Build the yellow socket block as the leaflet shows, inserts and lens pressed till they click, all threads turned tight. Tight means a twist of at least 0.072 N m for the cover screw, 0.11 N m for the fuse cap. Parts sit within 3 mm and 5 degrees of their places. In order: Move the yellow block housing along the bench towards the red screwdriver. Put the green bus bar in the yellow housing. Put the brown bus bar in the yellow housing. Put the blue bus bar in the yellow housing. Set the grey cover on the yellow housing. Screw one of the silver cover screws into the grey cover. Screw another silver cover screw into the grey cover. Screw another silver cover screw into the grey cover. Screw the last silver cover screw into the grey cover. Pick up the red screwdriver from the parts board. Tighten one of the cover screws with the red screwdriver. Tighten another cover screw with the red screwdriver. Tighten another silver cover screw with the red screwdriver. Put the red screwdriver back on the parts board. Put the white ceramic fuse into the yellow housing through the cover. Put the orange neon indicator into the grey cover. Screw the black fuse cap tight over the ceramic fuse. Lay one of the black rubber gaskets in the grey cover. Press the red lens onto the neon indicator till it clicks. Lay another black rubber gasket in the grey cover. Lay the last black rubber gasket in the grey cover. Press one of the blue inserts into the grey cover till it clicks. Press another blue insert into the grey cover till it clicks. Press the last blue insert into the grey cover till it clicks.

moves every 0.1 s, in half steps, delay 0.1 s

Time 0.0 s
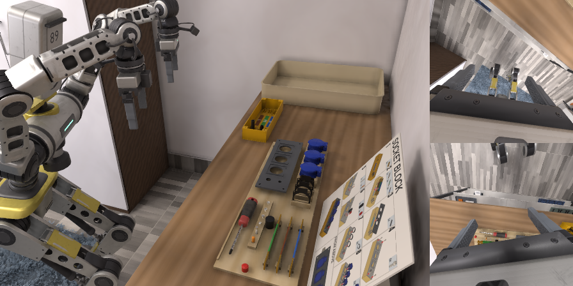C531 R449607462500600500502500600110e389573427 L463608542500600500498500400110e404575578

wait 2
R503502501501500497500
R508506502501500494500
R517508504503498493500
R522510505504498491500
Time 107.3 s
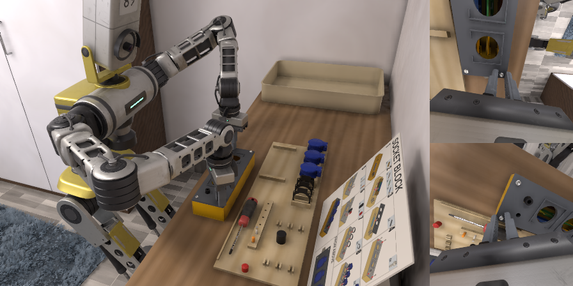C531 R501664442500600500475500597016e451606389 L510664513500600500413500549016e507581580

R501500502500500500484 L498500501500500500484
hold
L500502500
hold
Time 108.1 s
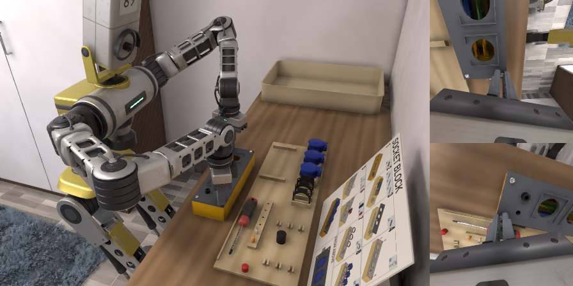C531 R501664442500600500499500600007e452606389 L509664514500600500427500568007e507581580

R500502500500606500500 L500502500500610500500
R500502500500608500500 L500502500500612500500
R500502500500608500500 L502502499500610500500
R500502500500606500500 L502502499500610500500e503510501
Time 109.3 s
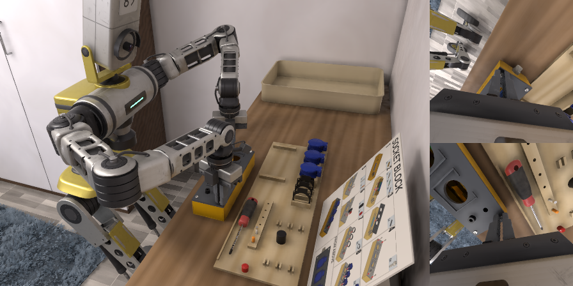C531 R501664442500600500567500426007e452605390 L509664514500600500599500489007e509589583

R500502500500606500500 L499502498498612501500
R500502500500606500500 L499502498498612501500
R500502500500606500500 L499502498500610500500e501508502
R500502500500606500500 L499502498500610500500
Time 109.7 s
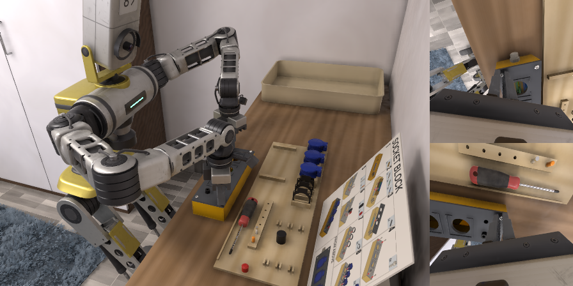C531 R501664442500600500493500400007e452604390 L510664514500600500558500419007e509591583

R500502500500608500500e501492502 L499502498500610500500
R500502500500608500500 L499502498500610500500
R500502500500606500500 L499502498500610500500
R500502500500606500500 L499502498501610502500e502506499
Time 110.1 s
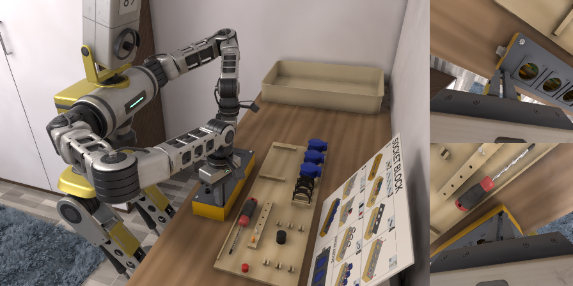C531 R501664442500600500423500436007e452603390 L510664514501600500479500402007e509593584

R500502500500608500500 L499502498501610502500
R500502500500608500500 L500502500500610500500
R500502500500600500500e501490502 L500504500498604501500e499506503
R500502500500562500500 L500502500500564500500
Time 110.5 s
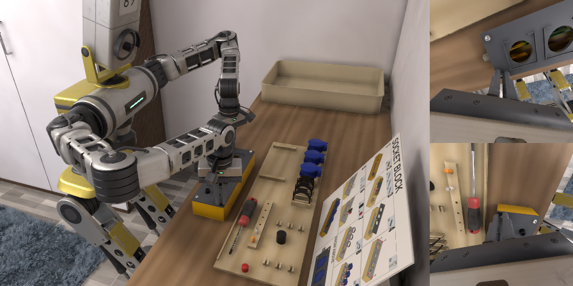C531 R501664442500600500401500511007e452602390 L509664514500600500414500449007e510595584

R500502500500522500510 L500502500500522500510
R500502500500502500509 L500502500500504500509
L500504500
hold
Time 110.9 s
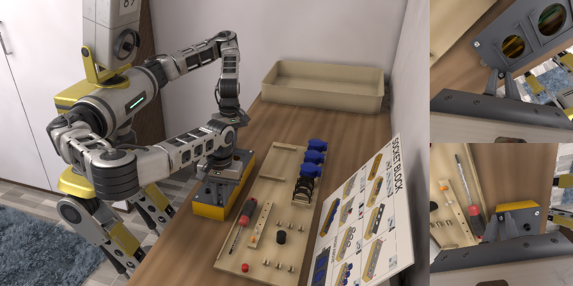C531 R501665442500600500404500529016e452601390 L509665514500600500406500466016e510595584

R500498500500492500500 L500500500500492500500
R500496500500456500500 L500496500500454500500
R500496500500416500500 L500494500500412500500
R500496500500396500500 L500496500500392500500e498488497
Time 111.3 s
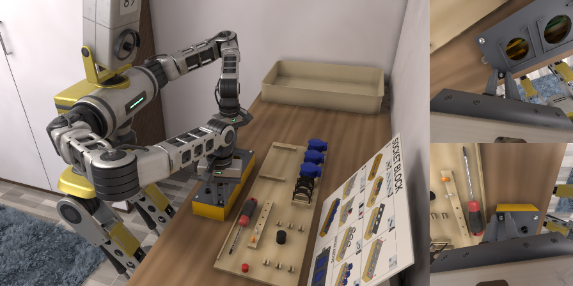C531 R501664442500600500400500506016e452601390 L510664513500600500417500445016e510595584

R500498500500392500500 L500498500500390500500
R500500500500394500500 L500500500500390500500
R500500500500394500500 L500500500500390500500e499492498
R500500500500392500500 L500500500500390500500
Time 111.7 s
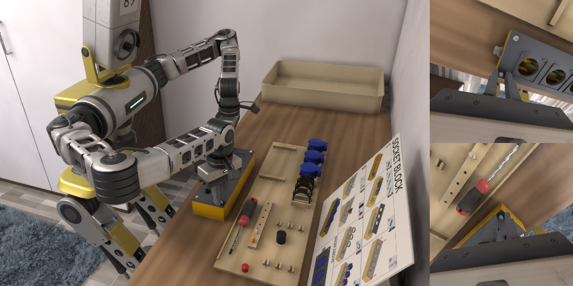C531 R501664442500600500426500433016e452603390 L509664514500600500485500401016e509593584

R500500500500392500500e500500500 L500500500500390500500e498490497
R500502500500394500500 L500502500500390500500
R501500502502394499500 L500500500500390500500
R500500500502394499500 L500500500498390501500e497490499
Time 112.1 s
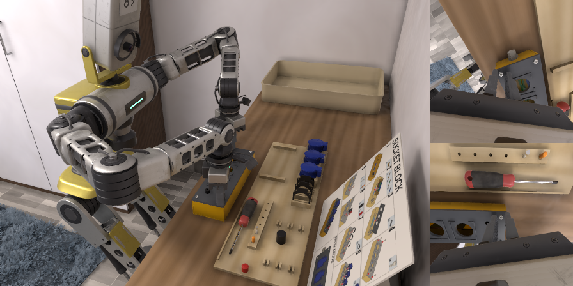C531 R501664442500600500498500400016e452603390 L509664513500600500563500422016e509591583

R500500500500394500500 L500500500500390500500
R500500500500392500500 L500500500500390500500
R502500499500392500500 L500500500500390500500e498490497
R502500499500394500500 L500500500500390500500
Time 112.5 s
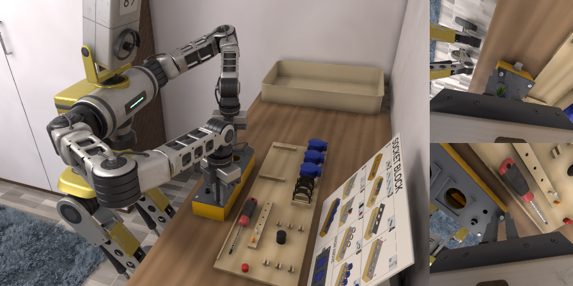C531 R501664442500600500571500430016e452605389 L510664514500600500600500494016e509589583

R500500500500394500500e500498500 L499500498500390500500
R500500500500394500500 L500500500500390500500
R500500500500392500500 L500500500500390500500e497488495
R500502500500392500500 L500500500500390500500
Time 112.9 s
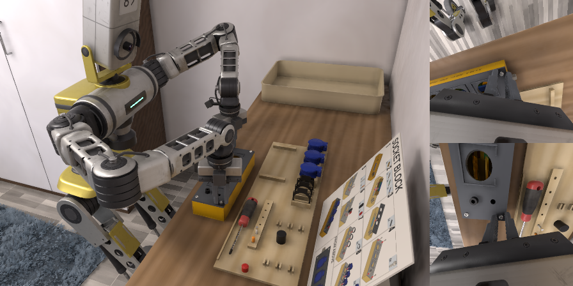C531 R501664442500600500600500503016e452605389 L510664513500600500572500570016e508587582

R500500500500394500500 L500500500500390500500e495484496
R500500500500394500500 L500500500500390500500
R500500500500394500500 L500500500500390500500
R500500500500394500500e500496500 L500500500500390500500
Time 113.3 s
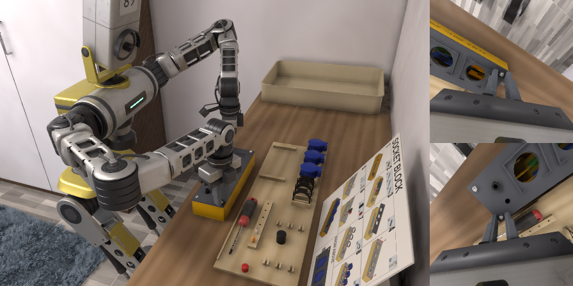C531 R501664442500600500567500574016e452606389 L510664513500600500496500600016e507584581

R500500500500392500500 L500500500501390502500
R500502500500392500500 L500502500501390502500e496484490
R500504500500400500500 L500504500500396500500
R500504500500438500500 L500504500500436500500
